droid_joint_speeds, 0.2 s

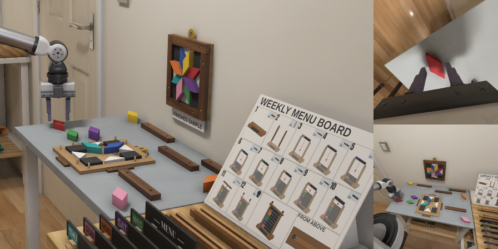R joints -104 100 106 108 85 72 93, 532 378 38, 1 0 -100, 100 -9 1, 47. Torso joints 588. Base. Camera 294 -1666 598, 31 91 -27, 95 -31 4

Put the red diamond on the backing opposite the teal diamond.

[0.02, -0.07, 0.09, -0.02, 0.09, -0.06, -0.02, 0.57, 0.000, 0.000, 0.000, 0.00]
